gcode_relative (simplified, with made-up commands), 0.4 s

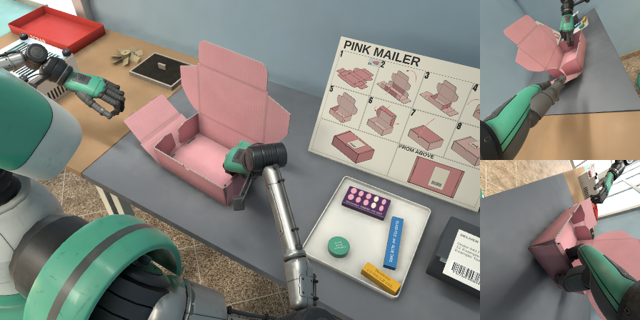R 510 -112 38, 44 -6 -89, 3 100 -5, 10, tips 14 44 123, 23 70 124, 5 68 122, -10 44 55, -22 42 51. L 472 330 75, 7 -13 -99, -46 88 -14, 0, tips 65 -96 80, 23 -81 105, 5 -84 110, -13 -78 106, -32 -69 91. Base. Camera -38 -479 783, 57 40 -72, 54 -84 -5

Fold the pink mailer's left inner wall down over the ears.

T1 G91 G1 X4.6 Y2.2 Z26.0 A1.7 B-2.0 C-0.3 S0.0
T2 G91 G1 X0.1 Y0.0 Z-0.4 A-0.4 B-0.1 C0.1 S0.0
